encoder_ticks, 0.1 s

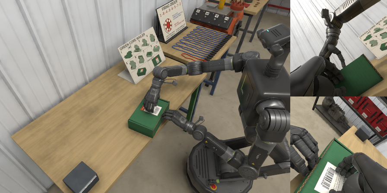R joints 70 12 -52 70 71 -75 -27, 574 17 893, 1 0 -100, 32 95 0, 41, tips 15 18 125, 21 75 125, 4 74 125, -13 75 122, -27 77 110. L joints 2 12 -25 114 -7 -11 17, 490 37 852, 77 -37 -53, -48 22 -85, 14, tips 15 -32 124, 21 -62 126, 4 -61 125, -13 -62 122, -28 -64 109. Torso joints 248. Base. Camera 510 817 1796, 10 -70 -71, -99 -14 0
2846,2186,1452,2845,2858,1193,1741,41,15,18,125,21,75,125,4,74,125,-13,75,122,-27,77,110,2069,2187,1765,3344,1969,1920,2239,14,15,-32,124,21,-62,126,4,-61,125,-13,-62,122,-28,-64,109,248,0,0,2048

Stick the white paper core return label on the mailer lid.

2823,2201,1448,2916,2844,1189,1792,40,18,20,125,22,74,125,4,73,125,-13,73,122,-27,77,110,2074,2188,1763,3343,1972,1914,2240,15,15,-33,124,21,-62,126,3,-64,127,-13,-62,122,-28,-63,109,248,0,0,2048
